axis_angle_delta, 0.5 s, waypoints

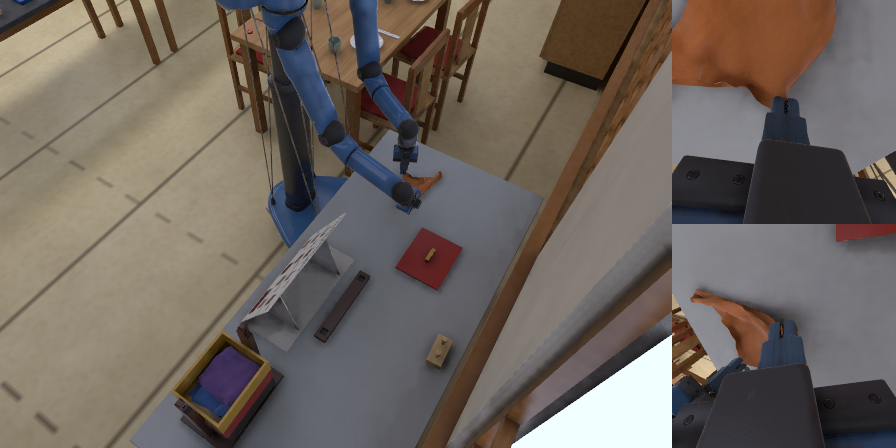R 565 -149 82, 0 53 -85, 2 -85 -53, 2. L 440 9 48, 2 1 -100, -88 -48 -2, 2. Base. Camera 956 -1233 1531, -33 48 -82, 83 56 0

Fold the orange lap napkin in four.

right position: 0.0 0.0 1.2; gripper: 0.0
left position: 0.0 0.0 1.3; gripper: 0.0
base: 0.0 0.0 0.0
